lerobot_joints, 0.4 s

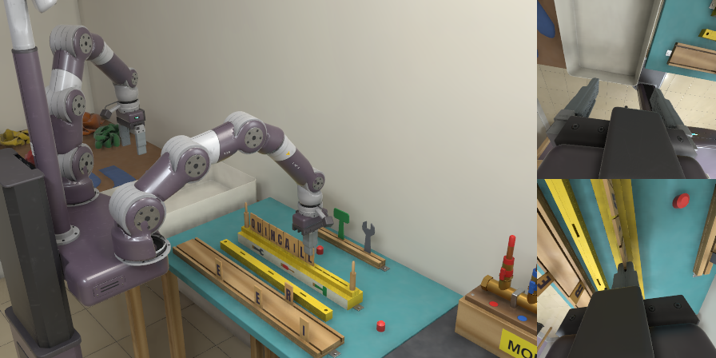R joints 6 55 12 72 0 41 -96, 553 -242 940, 0 0 -100, 100 0 0, 3. L joints 30 6 9 117 0 48 -31, 333 348 1150, 0 0 -100, 0 -100 0, 94. Torso joints 804. Base. Camera -475 -1314 1860, 57 70 -42, 77 -64 -2
{"right_j1.pos": 6.1, "right_j2.pos": 55.3, "right_j3.pos": 12.1, "right_j4.pos": 71.6, "right_j5.pos": -0.2, "right_j6.pos": 40.8, "right_j7.pos": -95.9, "right_grip.pos": 3, "left_j1.pos": 30.4, "left_j2.pos": 5.6, "left_j3.pos": 9.5, "left_j4.pos": 117.0, "left_j5.pos": 0.1, "left_j6.pos": 48.0, "left_j7.pos": -30.5, "left_grip.pos": 100, "t1.pos": 803.9, "forward.pos": 0.0, "left.pos": 0.0, "turn_left.pos": 0.0}

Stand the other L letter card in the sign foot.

{"right_j1.pos": 6.1, "right_j2.pos": 55.4, "right_j3.pos": 12.1, "right_j4.pos": 71.5, "right_j5.pos": -0.3, "right_j6.pos": 40.9, "right_j7.pos": -95.8, "right_grip.pos": 29, "left_j1.pos": 30.4, "left_j2.pos": 5.6, "left_j3.pos": 9.5, "left_j4.pos": 116.9, "left_j5.pos": 0.2, "left_j6.pos": 48.0, "left_j7.pos": -30.5, "left_grip.pos": 100, "t1.pos": 803.8, "forward.pos": -0.2, "left.pos": 0.3, "turn_left.pos": 0.0}
